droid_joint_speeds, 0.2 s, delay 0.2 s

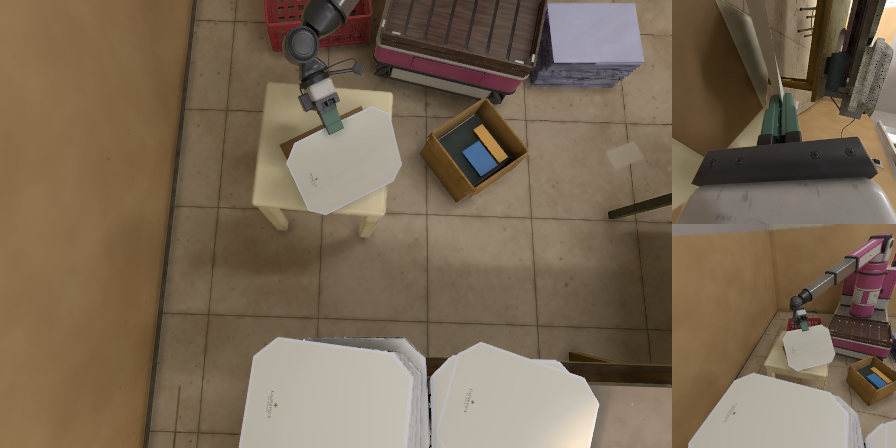R joints 25 77 213 213 63 -63 0, 915 -286 607, 65 57 -50, 38 33 86, 2. Camera 1279 -188 1445, -17 -4 -98, -25 97 0

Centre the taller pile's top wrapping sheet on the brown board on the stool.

[0.12, -0.16, 0.000, 0.000, -0.16, 0.00, -0.12, 1.00]
